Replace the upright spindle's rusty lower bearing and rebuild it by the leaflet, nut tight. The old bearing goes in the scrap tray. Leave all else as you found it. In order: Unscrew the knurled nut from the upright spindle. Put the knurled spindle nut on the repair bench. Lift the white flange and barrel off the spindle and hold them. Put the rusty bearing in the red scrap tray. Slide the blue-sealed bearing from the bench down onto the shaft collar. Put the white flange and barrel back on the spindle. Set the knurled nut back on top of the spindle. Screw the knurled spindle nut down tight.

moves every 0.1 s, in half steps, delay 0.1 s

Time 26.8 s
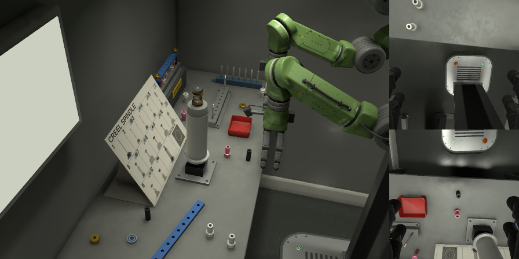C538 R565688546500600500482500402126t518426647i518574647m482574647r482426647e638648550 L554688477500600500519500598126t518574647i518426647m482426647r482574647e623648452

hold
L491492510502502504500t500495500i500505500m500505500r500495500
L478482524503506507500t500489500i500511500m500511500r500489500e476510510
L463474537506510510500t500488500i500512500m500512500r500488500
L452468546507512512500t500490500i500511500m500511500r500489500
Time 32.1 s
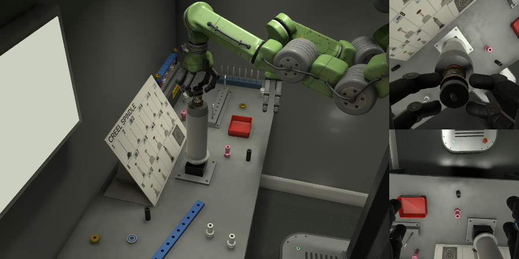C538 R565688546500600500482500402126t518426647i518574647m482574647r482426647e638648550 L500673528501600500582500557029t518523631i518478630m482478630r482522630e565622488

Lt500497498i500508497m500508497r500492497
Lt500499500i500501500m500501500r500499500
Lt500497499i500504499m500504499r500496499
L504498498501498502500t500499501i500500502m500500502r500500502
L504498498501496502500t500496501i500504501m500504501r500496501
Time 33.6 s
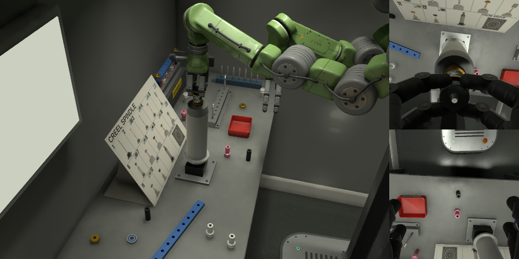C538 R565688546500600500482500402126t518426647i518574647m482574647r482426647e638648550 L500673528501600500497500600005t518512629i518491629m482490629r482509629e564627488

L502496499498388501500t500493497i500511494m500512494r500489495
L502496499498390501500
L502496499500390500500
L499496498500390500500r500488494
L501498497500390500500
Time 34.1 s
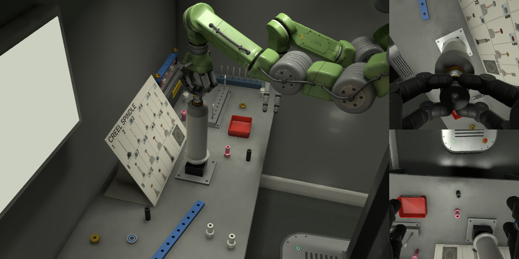C538 R565688546500600500482500402126t518426647i518574647m482574647r482426647e638648550 L500673529501600500413500549005t519511629i518491629m482491629r482509629e563632489

L501498497498390501500
L501498497498390501500
L501498497500390500500
L501498497500390500500
L501498497500392500500
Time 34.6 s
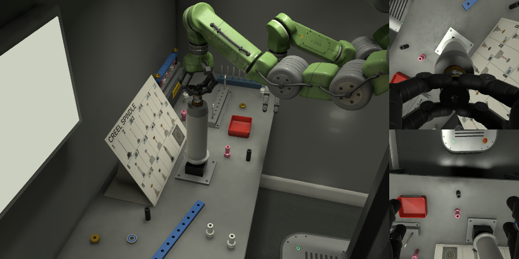C538 R565688546500600500482500402126t518426647i518574647m482574647r482426647e638648550 L500673529500600500413500450005t519511629i518490630m482491629r482509629e562636489

L501498497500390500500
L501498497500390500500
L503498497500390500500
L503498497500392500500
L503498497500392500500
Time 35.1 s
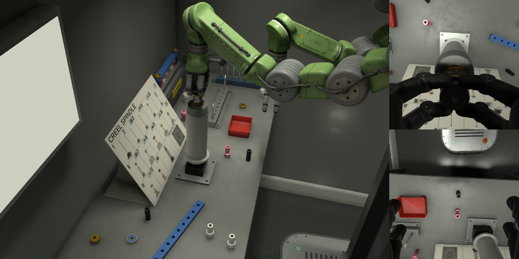C538 R565688546500600500482500402126t518426647i518574647m482574647r482426647e638648550 L500673529500600500497500400005t519511629i518491630m482492629r482509629e561638490

L503498497500390500500
L503498497500390500500
L503498497500390500500
L503498497500390500500
L503498497500390500500
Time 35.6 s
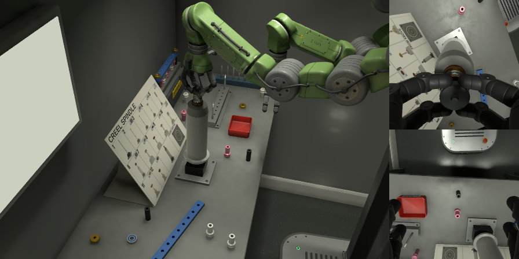C538 R565688546500600500482500402126t518426647i518574647m482574647r482426647e638648550 L500673528500600499584499446005t519511629i518491630m482492629r482509629e561638490

L504498498501390502500
L504498498501398502500
L504498498502436499500
L504498498500478500500
Lt500495497i500510495m500509495r500490495
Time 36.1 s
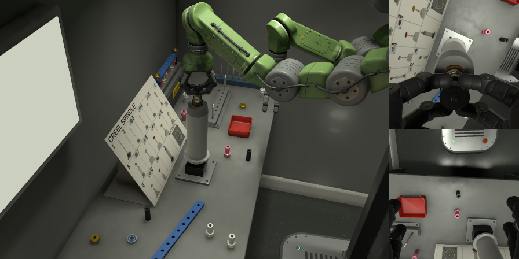C538 R565688546500600500482500402126t518426647i518574647m482574647r482426647e638648550 L500673528500600500599500512005t519511629i518491629m482492629r482509629e561638490

Lt500496498i500508496m500507496r500492496
R501498497501498502500t500503500i500498500m500498500r500502500
R497500497500484506500t500508500i500492500m500492500r500508500 L502498499500502500500t500499499i500504498m500503498r500496498
R491502495502468514500t500510501i500493502m500493502r500507502 L502498499500504500500t500504500i500496500m500496500r500504500
R484502492503448523500t500520504i500470505m500470505r500530505 L502498499500506500500t500507501i500491501m500490501r500509501
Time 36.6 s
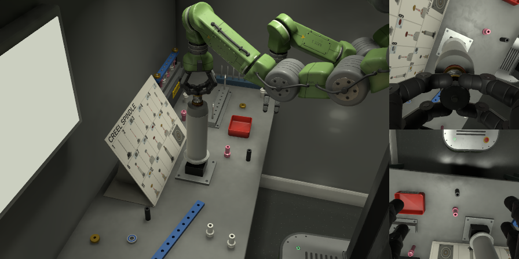C538 R563688545495600500494500400118t518433647i518567647m482567647r482433647e639650550 L500673528500600500599500511007t519513630i518490630m482490630r482511630e561638490

R478502488506434530500t500500499i500499499m500499499r500501499 L502498499500512500500t500507501i500491501m500490501r500509501e499494498
R475504487512424534500t500497499i500502498m500502498r500498498 L502498499500548500500t500506501i500491501m500490501r500508501
R474504485517420536500t500494497i500509496m500509496r500491496 L503498497500588500500i500496500m500495500
R473504483522420538500t500509501i500485501m500485501r500515501e542534507 L503498497500606500500t499500500i500499500m500499500r500501500
R474504485529422540500t500531501i500454498m500454498r500546498 L503498497502608499500t500499500r500499500
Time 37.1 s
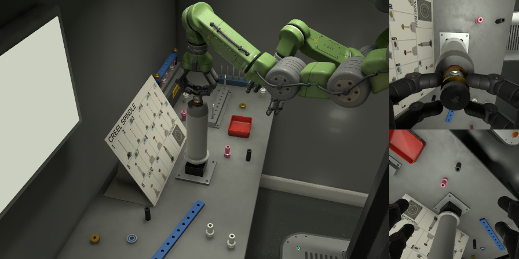C538 R555689542465594499557520421106t518438647i518560648m482560648r482440648e649658551 L500673529500600499590500456025t519520631i518480631m482479630r482520631e561636490

R472506485536424539500t500499499i500503499m500503499r500497499 L503498497502610499500t500499500i500501500
R470506484540426540500 L501496497501610502500
R472506484545430540500e541526511 L502500499500610500500e508458494
R472506485549432540500t500493499e540522512 L502500499500610500500
R470506486554436541500 L504498498500608500500
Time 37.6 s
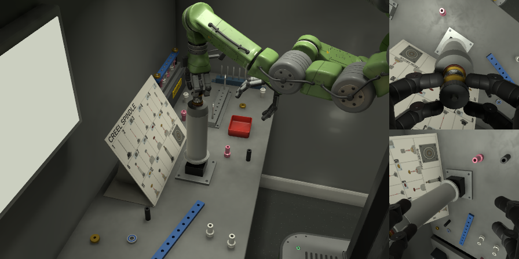C538 R546690538435576497575565487108t518438646i518561647m482561647r482439647e660663554 L500672529500600500508500400023t519519631i518481631m482480630r482519631e563629488

R472508485558440541500 L503500497500608500500
R472506485563446541500 L501496497500608500500
R472508485567450542500 L502498499500610500500
R470510486571456542500 L502498499500610500500e504476498
R470510486573460541500 L504500498500610500500
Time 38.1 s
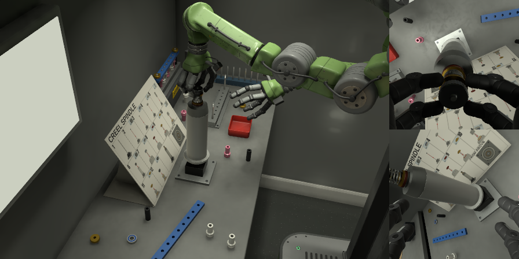C538 R537691534413548496536570561110t518437647i518563647m482563647r482437647e666665557 L500673529500600500419500441023t519519631i518481631m482480630r482519631e564623488

R470508484576466542500 L503498497500608500500
R470508484576472542500 L501498497500608500500
R472508485574478538500e491516499 L501496497502610499500e499494498
R475508487568484534500e488510498 L501498497502610499500e498504501
R480504489553488528500 L501500497500610500500
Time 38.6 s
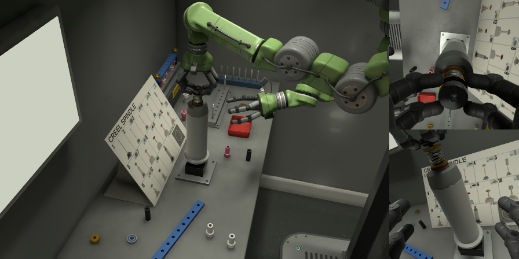C538 R528693531402517496499518598110t518437647i518563647m482563647r482437647e662669558 L500673528501600500408501539023t519519631i518481631m482480630r482519631e565621488

R485502491538494519500e491516495 L504498498501610502500e500500500
R494500496520498511500 L504498498500610500500e500506500
R499498498506500504500 L504498498500610500500e498506501
L502496499500610500500
L502498499500610500500e498498501
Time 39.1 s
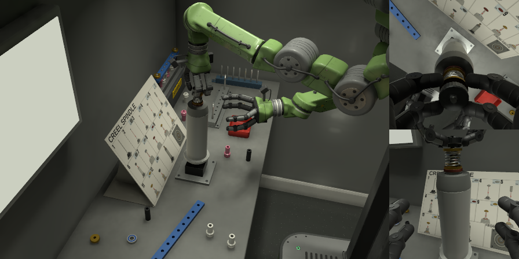C538 R526693530401509495495500600110t518437647i518563647m482563647r482437647e660672557 L500672529500600500486500599023t519519631i518481631m482480630r482519631e565620488

L503500497500610500500
L503500497502610499500e499504498
L501498497502608499500
Re499500498 L501500497500602500500e498500501
L502498499500564500500
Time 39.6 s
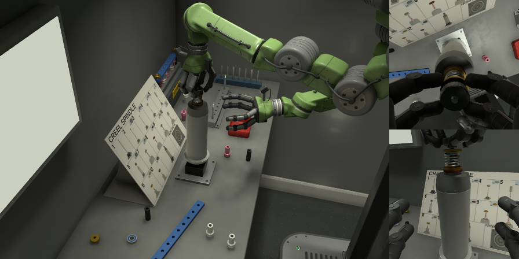C538 R526693530401509495495500600110t518437647i518563647m482563647r482437647e660672557 L500673528500600500576500565023t519519631i518481631m482480630r482519631e565620487

L504498498500522500500
hold
L504498498500500500500
hold
L501500497
R503498497 L501500497
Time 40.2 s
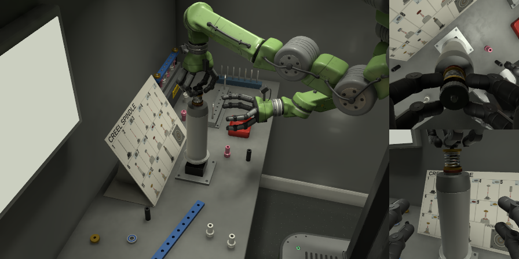C538 R526693530401509495495500600110t518437647i518563647m482563647r482437647e660672557 L500673529500600500582500557023t519519631i518481631m482480630r482519631e565620488

R505498496
hold
hold
hold
L504498498500498500500t500496500i500505500m500505500r500495500
L504498498500496500500
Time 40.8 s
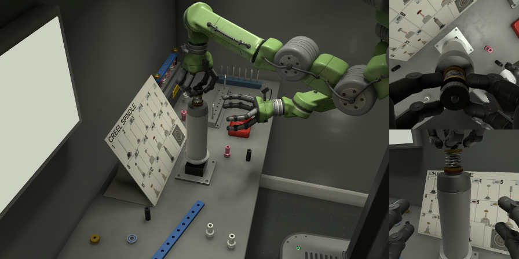C538 R527693530401509495495500600110t518437647i518563647m482563647r482437647e661672557 L500673529500600500582500558021t519519631i518481631m482481630r482518631e565620488

L503498497500494500500t500496500i500505500m500505500r500495500
L503498497500488500500t500497500i500505500m500505500r500495500
L501498497501452502500t500497500i500505500m500505500r500495500
L502498499501412502500t500502500i500501500m500505500r500500499
L502498499500394500500t500501499i500502499m500501499r500498499
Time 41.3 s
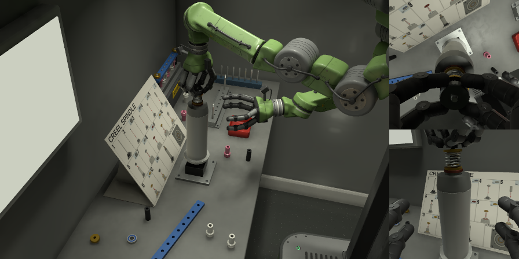C538 R527693530401509495495500600110t518437647i518563647m482563647r482437647e661672557 L500672528500600500556500583011t519514631i518488631m482487631r482513631e565623488

L502498499500390500500t500498498i500504497m500504497r500495497
L502498499500390500500t500495497i500508495m500507495r500491495
L502498499500390500500i500508495r500491495
R502498499 L502496499500390500500t500496498i500509496m500508496r500491496
L501496497500390500500
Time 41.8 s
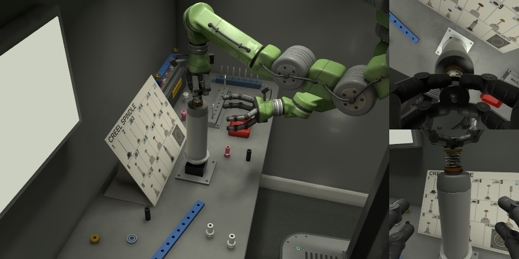C538 R526693530401509495495500600110t518437647i518563647m482563647r482437647e661672557 L500673528500600500457500591008t519513629i518489630m482489629r482511630e564628488

L501496497500390500500t500496499
L499496498498392501500m500507497
L499496498498392501500r500491496
L501496497500390500500m500508497
L501498497500388500500m500508496e496506502
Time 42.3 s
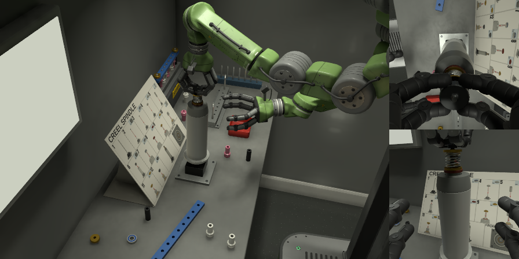C538 R527693530401509495495500600110t518437647i518563647m482563647r482437647e661672557 L500672529500600500401500511007t519512630i518489630m482489630r482511630e563633489

L501498497500390500500
L501498497500392500500e496502502
L501498497500390500500e496498502
L501498497500390500500e498494501
L501498497500390500500
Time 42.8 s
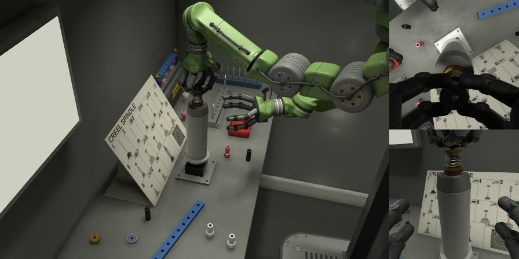C538 R527693530401509495495501600110t518437647i518563647m482563647r482437647e660672557 L500672529500600500440500420007t519512630i518489630m482489630r482511630e562633489

L501498497500390500500e496500502
L501498497500390500500e498496501
L501498497500390500500e497496499
L501498497500392500500e497498499
L503498497500390500500e497500499
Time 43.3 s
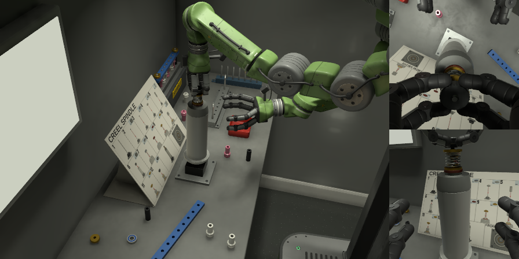C538 R527693530401509495495500600110t518437647i518563647m482563647r482437647e660672557 L500672529500600500537500407007t519512630i518489630m482490630r482511630e562633489

L503498497500390500500e497500499
L503498497500390500500e498500501
L503498497501390502500e498500501
L503498497501390502500
L503498497500398500500
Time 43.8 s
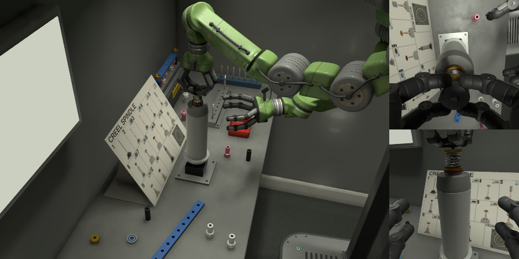C538 R527693530401509495495500600110t518437647i518563647m482563647r482437647e661672557 L500672528500600500599500483006t519512630i518489630m482490630r482511630e562634489

L502498499500436500500
L502498499500476500500
hold
Lm500506498r500492496
Lt500499500i500504498m500503499r500495498
L504498498500504500500i500502499m500501499r500498499
